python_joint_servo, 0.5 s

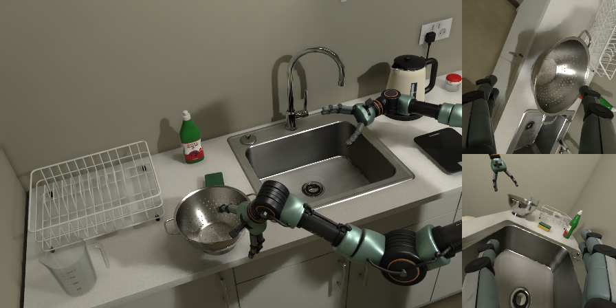R joints 17 28 68 113 -63 -26, 634 -268 1051, 61 79 -7, 74 -53 42, 126, tips 0 -75 146, 12 74 147, -12 74 147. L joints 44 15 70 23 -82 157, 732 318 1077, 53 -15 -83, 78 -28 55, 126, tips 0 75 145, 12 -74 147, -12 -74 147. Torso joints 825. Camera 276 1029 2021, 41 -66 -62, -88 -45 -10
right.servo_j([0.299, 0.480, 1.184, 1.975, -1.092, -0.457])
right.gripper.move(0.126)
right.move_thumb(0.000, -0.075, 0.146)
right.move_index(0.012, 0.074, 0.147)
right.move_middle(-0.012, 0.074, 0.147)
left.servo_j([0.762, 0.257, 1.224, 0.407, -1.438, 2.747])
left.gripper.move(0.126)
left.move_thumb(0.000, 0.075, 0.145)
left.move_index(0.012, -0.074, 0.147)
left.move_middle(-0.012, -0.074, 0.147)
torso.move(0.825)

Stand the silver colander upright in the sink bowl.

left.servo_j([0.788, 0.193, 1.197, 0.364, -1.453, 2.782])
